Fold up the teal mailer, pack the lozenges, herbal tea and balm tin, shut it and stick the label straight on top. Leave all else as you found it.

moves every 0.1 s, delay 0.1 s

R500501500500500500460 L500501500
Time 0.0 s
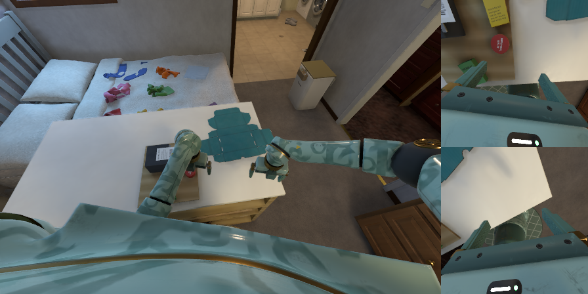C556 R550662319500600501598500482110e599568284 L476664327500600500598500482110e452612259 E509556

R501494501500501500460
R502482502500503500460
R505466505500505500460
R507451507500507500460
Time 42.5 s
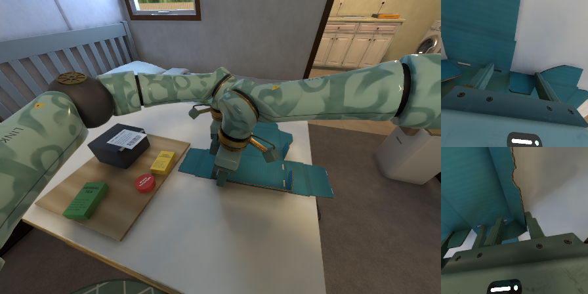C542 R502587320478597506475500403043e567515279 L503596353500600499525500597084e436532315 E514542

R500501503506500525500
R500502501506501522500
R500502501505501517500
R500503502503500512460
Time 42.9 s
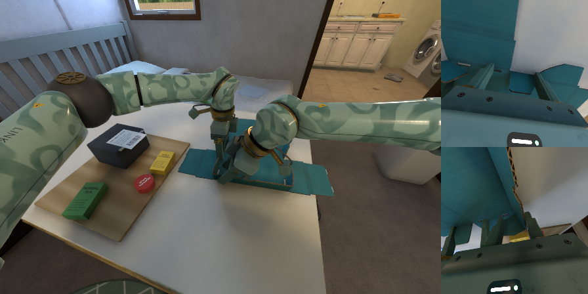C542 R503587320447584513475500403043e585525276 L503596352500600499525500597084e436532315 E514542

R499503502502500507460
R499503502501501502471
hold
hold
hold
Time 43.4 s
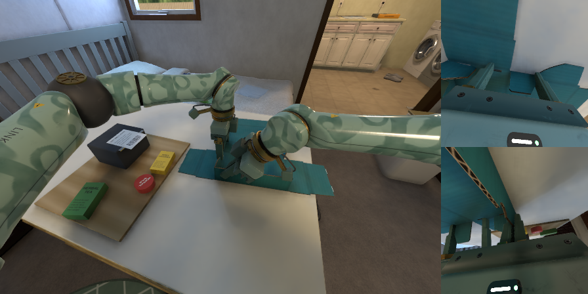C542 R503587320440579515476500403003e591531274 L503596352500600499525500597084e436532315 E514542

R500503502 L497505499501499500500
R500502502 L497499499501498500500
L497495496501498500500
R500502500 L497491492500498500500
R500502500500501500500 L496490490498499499500
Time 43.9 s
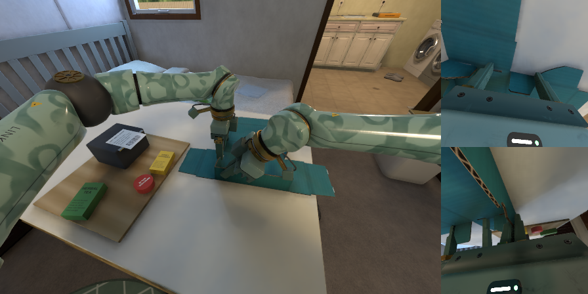C542 R503587320440579515476500403003e591530273 L503595352500600500523500597086e435531314 E514542

L496490490496500499500
L496488488495501498500
L496487484495501497500
L494488479495501496500
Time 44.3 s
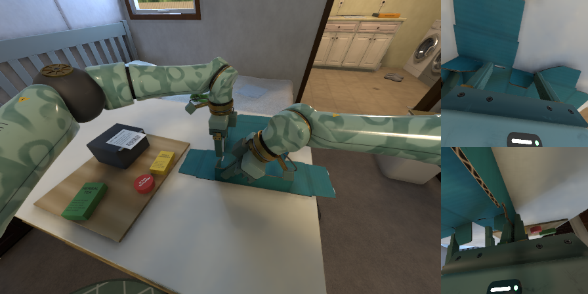C542 R503587319440579513477499403003e591531273 L503588349503600497522502598088e431528314 E514542

L493492476496501496500
L493497474496500496506
L493502473495500497500
L493508474496501497500
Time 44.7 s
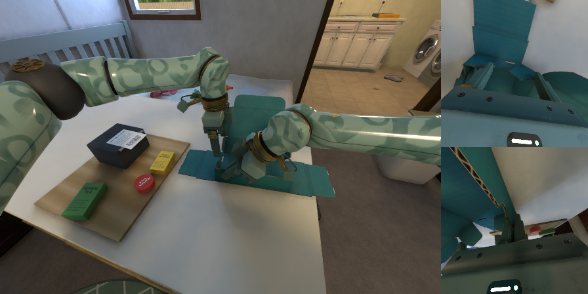C542 R503587320440579513477498403003e591531273 L501583342511599497521500598086e422527313 E514542

L494513477497501498504
L495516483
L497516491496500501510
L497515495
